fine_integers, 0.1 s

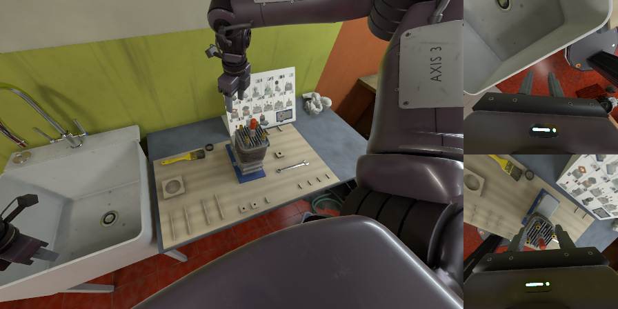R 564 -284 1137, 10 -9 -99, 47 -87 13, 60. L 418 365 972, -4 3 -100, -67 -75 0, 30. Base. Head -28 52. Camera 122 -34 1500, 54 -29 -79, -47 -88 0
56438,-28397,113715,29322,7494,1150,5993,41788,36470,97179,-29182,11148,807,3000,0,0,0,-4896,9078

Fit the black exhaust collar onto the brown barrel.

59500,-26591,112536,27320,10868,1591,5993,41780,36495,97154,-29181,11146,806,3000,-2,10,3,-4889,9078
